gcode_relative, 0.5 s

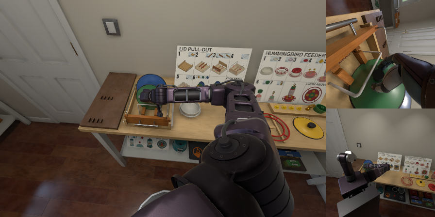R 519 -297 110, 36 -50 -79, 78 63 -4, 44, tips 12 12 104, 20 66 105, 6 71 105, -9 34 54, -18 33 49. Base. Head -40 51. Camera 109 -51 630, 48 -40 -78, -64 -77 0

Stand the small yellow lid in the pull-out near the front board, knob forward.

G91 G1 X-14.8 Y16.0 Z75.3 A0.8 B0.1 C-0.5 S41.0
M100 (middle) -1.0 -2.3 0.0
M100 (ring) 0.1 -0.3 1.4
